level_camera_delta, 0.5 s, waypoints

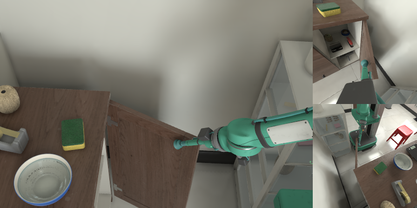R 107 1018 693, -49 76 43, 42 -23 88, 40. Camera 1758, 3 76 65, 100 -4 0

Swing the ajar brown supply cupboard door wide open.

R544501616504492504500
